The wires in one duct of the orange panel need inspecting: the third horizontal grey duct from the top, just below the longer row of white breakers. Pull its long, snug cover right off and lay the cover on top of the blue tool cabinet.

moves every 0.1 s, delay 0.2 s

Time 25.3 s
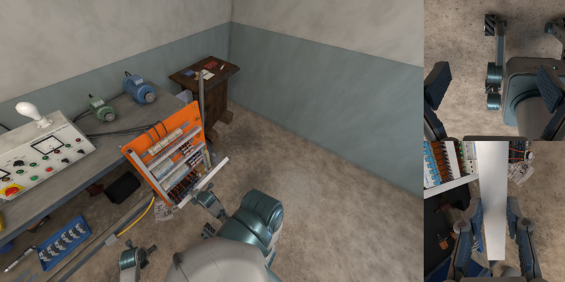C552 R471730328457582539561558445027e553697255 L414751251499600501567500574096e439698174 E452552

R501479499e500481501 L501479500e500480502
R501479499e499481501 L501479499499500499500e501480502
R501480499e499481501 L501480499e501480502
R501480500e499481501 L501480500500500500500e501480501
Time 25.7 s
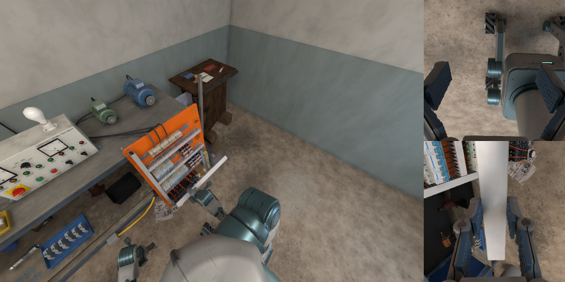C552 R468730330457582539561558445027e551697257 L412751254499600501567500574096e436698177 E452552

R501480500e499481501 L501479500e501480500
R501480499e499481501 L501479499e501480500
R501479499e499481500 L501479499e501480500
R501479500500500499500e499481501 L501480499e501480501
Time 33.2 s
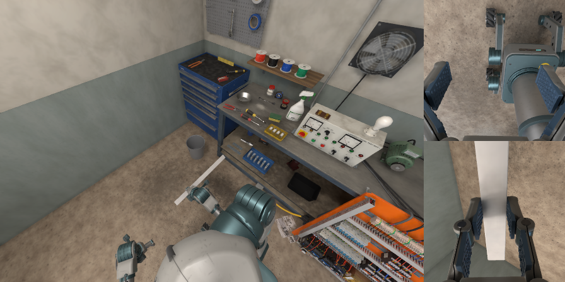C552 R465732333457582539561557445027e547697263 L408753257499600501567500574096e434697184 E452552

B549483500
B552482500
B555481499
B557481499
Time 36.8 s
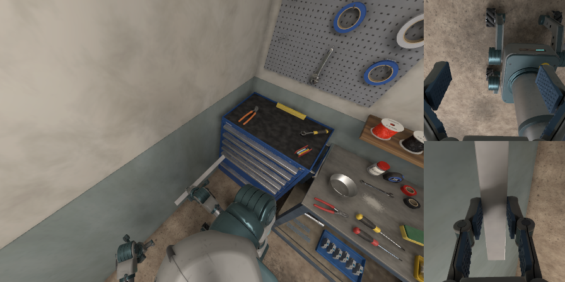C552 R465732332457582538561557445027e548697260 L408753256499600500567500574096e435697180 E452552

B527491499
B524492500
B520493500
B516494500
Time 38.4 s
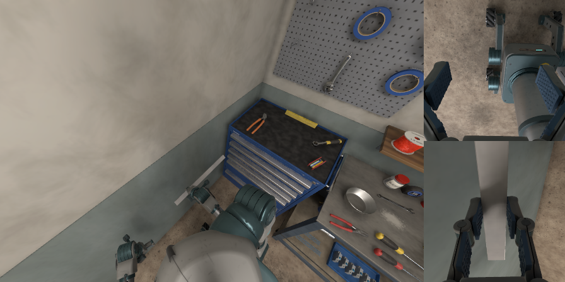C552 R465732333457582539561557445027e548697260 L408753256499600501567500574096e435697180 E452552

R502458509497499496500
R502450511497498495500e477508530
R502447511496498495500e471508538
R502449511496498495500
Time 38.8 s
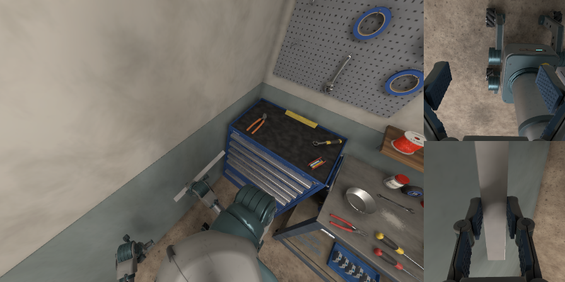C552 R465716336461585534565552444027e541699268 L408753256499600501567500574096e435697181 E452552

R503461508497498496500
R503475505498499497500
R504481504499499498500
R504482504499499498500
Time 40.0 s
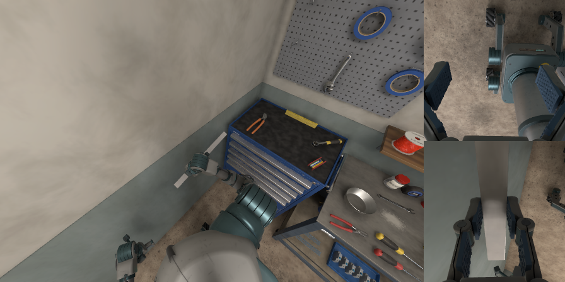C552 R470685345469592525573540445027e546688323 L408753256499600500567500574096e435697180 E452552

R535468516497494495500e537454534
R543475517497493495500e553448523
R548484516497494495500e564445509
R550491515498494496500e561458491
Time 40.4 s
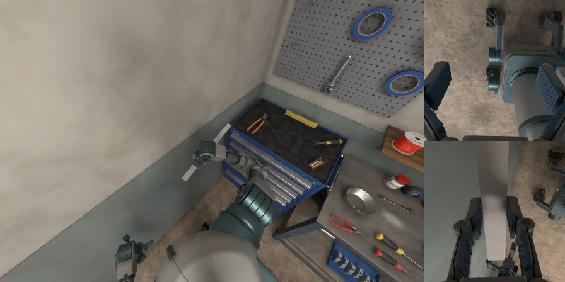C552 R482673351473594519579533449027e559671340 L409753256500600500567500574096e435697180 E452552

R550497514499493496500e550476477
R550500514500493496500e542487470
R550500514500494496500e536490468
R550501514500494496500e531490469
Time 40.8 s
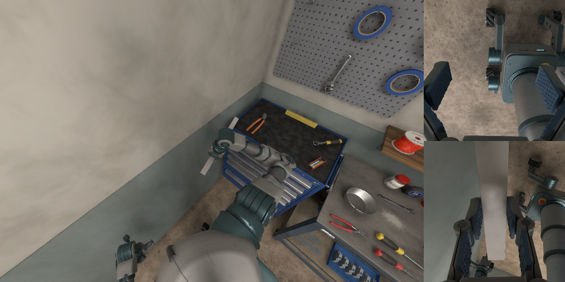C552 R504670358476596513586527456027e584654337 L408753256499600500567500574096e434697180 E452552

R551502514500494495500e529488469
R553502514500494495500e522494470
R553501515499494496500e514502474
R552502515499494496500e509505478
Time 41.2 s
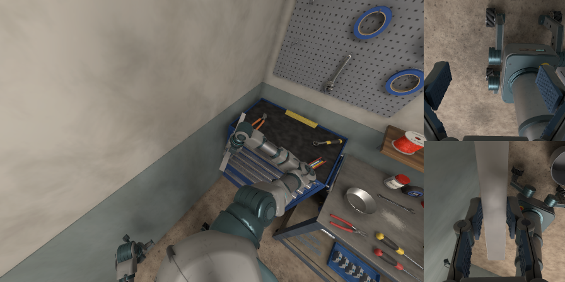C552 R526671365479597510591523465027e598650323 L408753256499600501567500574096e434697180 E452552

R552502514500494496500e507503481
R552502514500495495500
R553503514499495495500
R553503514499494496500
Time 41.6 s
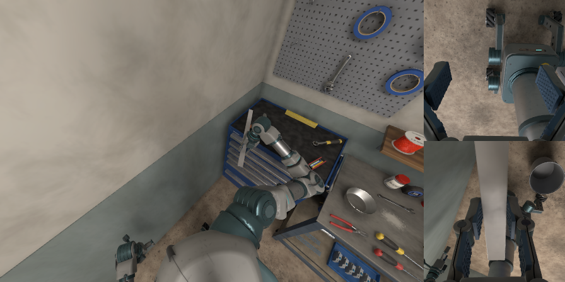C552 R548672372483598507595518474027e603651312 L408753256499600500567500574096e434697180 E452552

R553503514499494496500
R553502514500494495500
R553502513500494495500e506489497
R553503513499494496500
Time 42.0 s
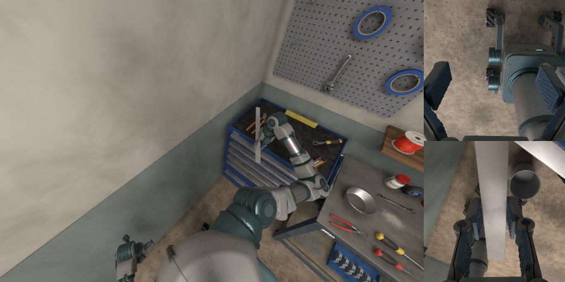C552 R574673379487599503598513484027e606649308 L408753256499600500567500574096e434697180 E452552

R554503514499494496500
R553503513500494495500
R553503513500494495500
R554503513499494495500
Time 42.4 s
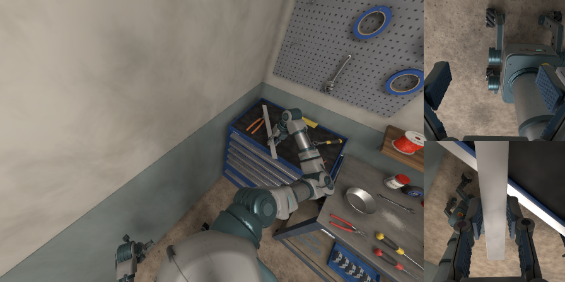C552 R593674385491600500599509493027e607644309 L408753256499600501567500574096e434697180 E452552

R554503513499494495500
R554503513500494495500e495488519
R549510511500495496500e491495521
R539525508500496496500
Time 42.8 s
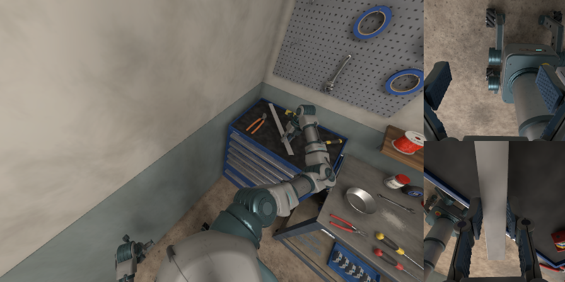C552 R616675392496600498600504503027e607638315 L407753256499600501567500574096e434697180 E452552

R527535504500497496500
R514533500
R505524497
R501512496
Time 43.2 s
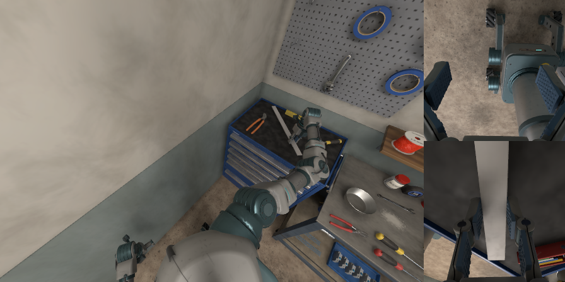C552 R630686396499600498600501509027e603637322 L407753256499600500567500574096e433697179 E452552

hold
hold
hold
hold
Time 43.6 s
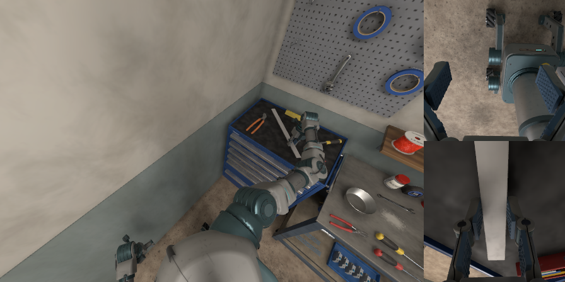C552 R631691396500600498600500509027e603639322 L407753256499600500567500574096e433697179 E452552

hold
R499498497
R499498496
hold
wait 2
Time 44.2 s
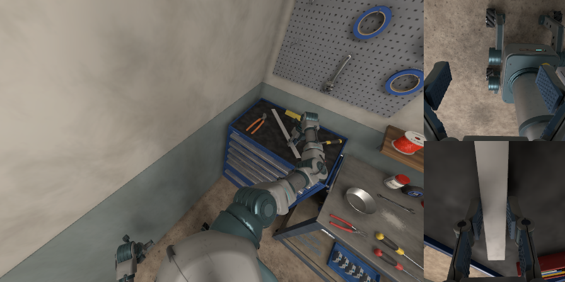C552 R631691396500600498600500509027e603639321 L407753255499600500567500574096e433697179 E452552

R500499499
R499501499
R499503499
R499504499
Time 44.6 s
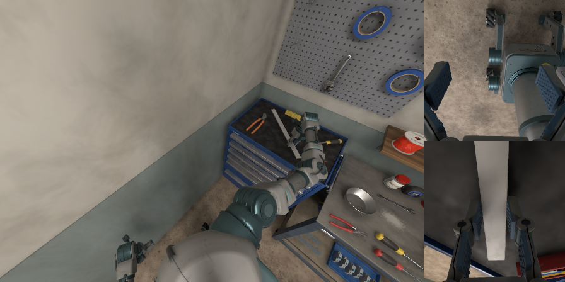C552 R631691396500600498600500509027e603639322 L407753256499600500567500574096e434697179 E452552

R499503499
R499502499
R500503498
R500503498
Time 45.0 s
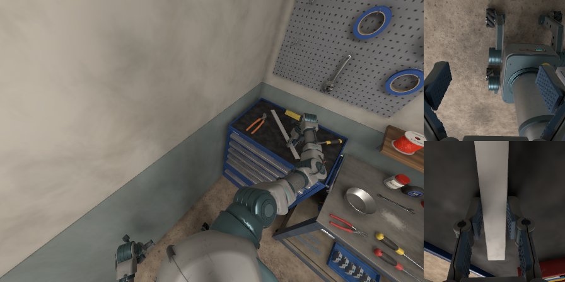C552 R630694396500600498600500509027e602640322 L407753256499600500567500574096e434697179 E452552

R500498498
hold
hold
hold
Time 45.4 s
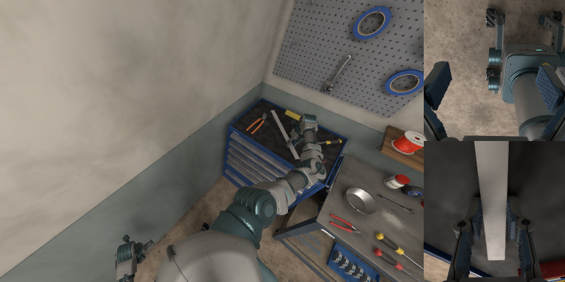C552 R631694396500600498600500509027e602640322 L407753256499600501567500574096e434697180 E452552

hold
hold
R500498499500500500518
hold
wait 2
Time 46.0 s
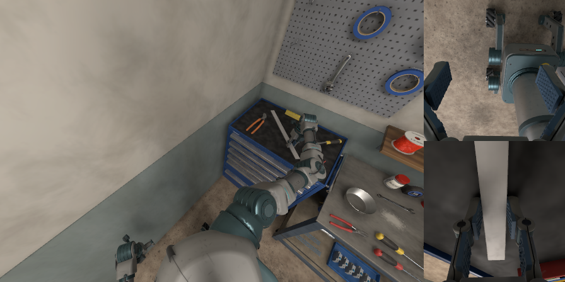C552 R631694396500600497600500509033e602640322 L407753256499600501567500574096e434697180 E452552

R499496497500500500503
R499486497
R499473497500500500506
R496462495
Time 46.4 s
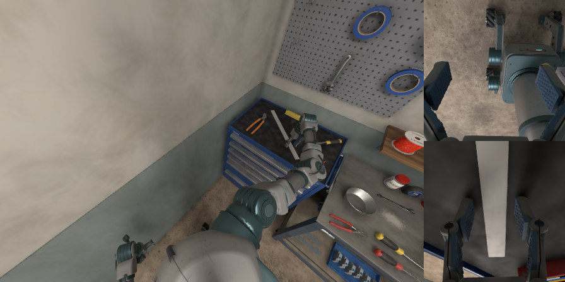C552 R631693396500600497600500509049e602640322 L407753256499600500567500574096e434697179 E452552

R492457490500500500513
R484461481
R477469473500500500517
R472480467
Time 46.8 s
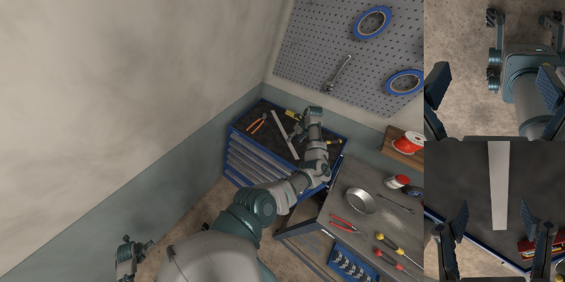C552 R628677393500600498600500509067e604637320 L407753255499600500567500574096e433697179 E452552

R468488464499500501515e506514472
R467492462e507510470
R468492463499500501510e508503471
R474494470e507498476
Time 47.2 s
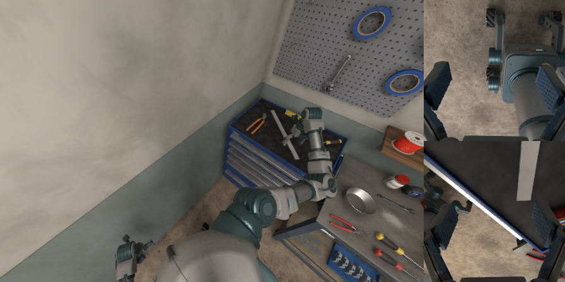C552 R615670380501600499600499509090e608643308 L407753256499600500567500574096e434697179 E452552

R481495478e504498484
R489498488e502498493
R496499496
hold
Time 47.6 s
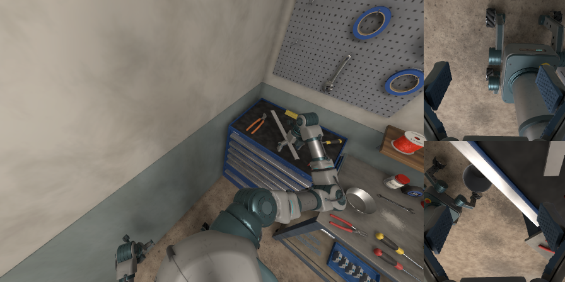C552 R606668369501600499600499509096e611644297 L407753256499600501567500574096e434697180 E452552

hold
hold
hold
hold
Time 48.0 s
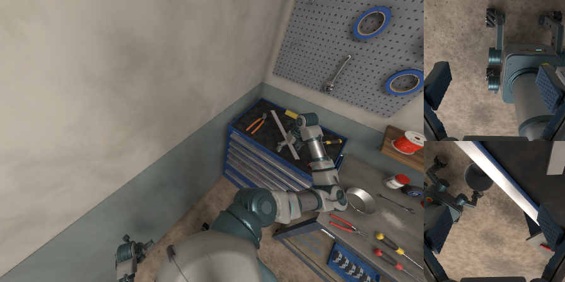C552 R605668369500600498600500509096e611643296 L407753256499600500567500574096e434697180 E452552

hold
hold
hold
hold
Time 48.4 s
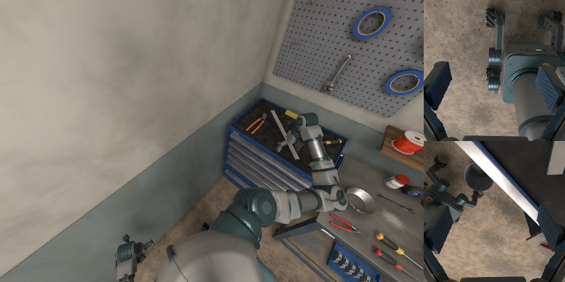C552 R605668369500600498600500509096e611643296 L407753256499600501567500574096e434697180 E452552

hold
hold
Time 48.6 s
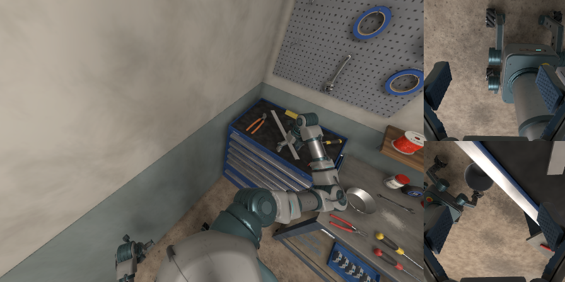C552 R605668369500600498600500509096e611643296 L407753256499600501567500574096e434697180 E452552

hold
R500498499
done
